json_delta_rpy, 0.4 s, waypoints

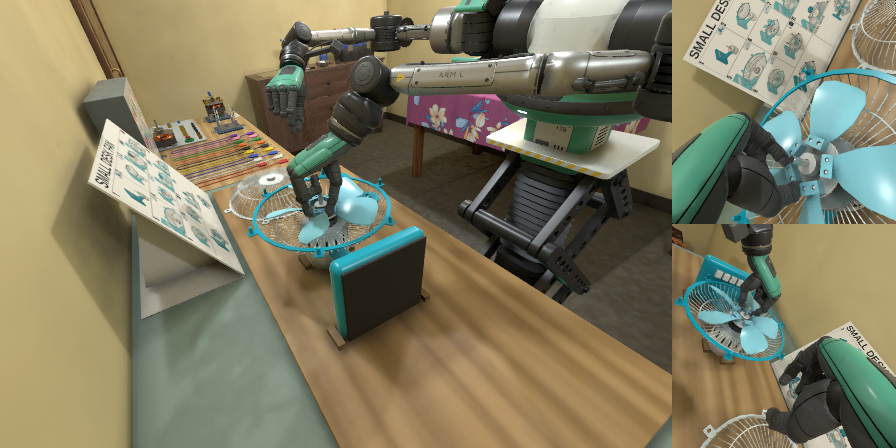R 524 -303 1035, 16 20 -97, 61 75 26, 17, tips 15 25 124, 15 69 125, 7 44 74, -10 41 66, -21 39 59. L 601 -57 964, 8 11 -99, -86 50 -1, 10, tips 16 -28 124, 16 -59 126, 7 -45 62, -10 -43 56, -22 -42 51. Base. Camera 773 372 1246, -36 -74 -57, -87 48 -9

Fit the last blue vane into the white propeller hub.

{"right": {"position": {"x": 0.1, "y": 0.0, "z": 0.0}, "thumb": {"thumb_x": 0.1, "thumb_y": -0.2, "thumb_z": 0.0}, "index": {"index_x": -0.1, "index_y": -1.0, "index_z": -0.1}, "middle": {"middle_x": 0.0, "middle_y": 0.1, "middle_z": 0.2}, "ring": {"ring_x": 0.0, "ring_y": 0.0, "ring_z": 0.2}, "little": {"little_x": 0.3, "little_y": -0.3, "little_z": -0.8}}, "left": {"position": {"x": 0.2, "y": -0.1, "z": 0.6}, "rotation": {"roll": 0.0, "pitch": 0.0, "yaw": 0.1}, "grip": 0.12, "thumb": {"thumb_x": 0.0, "thumb_y": 1.0, "thumb_z": 0.0}, "index": {"index_x": 0.1, "index_y": -1.0, "index_z": 0.0}, "middle": {"middle_x": 0.0, "middle_y": 0.0, "middle_z": -0.1}, "ring": {"ring_x": -0.1, "ring_y": -0.2, "ring_z": -0.2}, "little": {"little_x": 0.6, "little_y": 0.6, "little_z": -0.1}}, "base": {"forward": 0.1, "left": 0.0, "turn_left": 0.0}}
